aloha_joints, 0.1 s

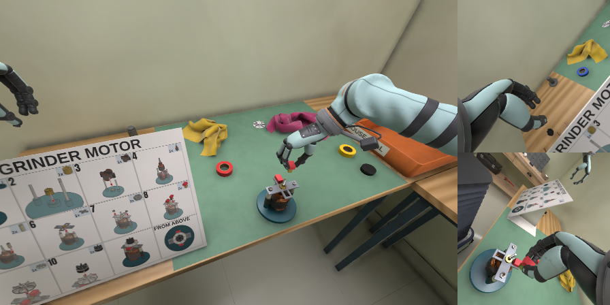R joints 73 77 -53 104 140 -78 -23, 486 -204 160, 0 2 -100, 10 99 2, 10, tips 13 27 104, 20 50 105, 6 50 105. L joints 127 97 -89 116 118 -93 82, 484 307 327, 0 0 -100, -99 -12 0, 23, tips 13 -22 104, 20 -57 105, 5 -57 106. Torso joints 201. Base. Camera 176 -9 506, 72 -8 -69, -10 -100 2
[2.218, 1.685, -1.553, 2.026, 2.063, -1.631, 1.434, 0.28, 0.013, -0.022, 0.104, 0.020, -0.057, 0.105, 0.005, -0.057, 0.106, 1.278, 1.336, -0.925, 1.813, 2.451, -1.357, -0.401, 0.13, 0.013, 0.027, 0.104, 0.020, 0.050, 0.105, 0.006, 0.050, 0.105, 0.201, 0.000, 0.000, 0.000]

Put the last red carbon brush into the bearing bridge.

[2.217, 1.685, -1.553, 2.027, 2.062, -1.630, 1.434, 0.28, 0.013, -0.022, 0.104, 0.020, -0.057, 0.105, 0.005, -0.057, 0.106, 1.272, 1.345, -0.905, 1.861, 2.541, -1.437, -0.472, 0.00, 0.014, 0.038, 0.101, 0.019, 0.045, 0.104, 0.005, 0.045, 0.103, 0.201, 0.000, 0.000, 0.000]
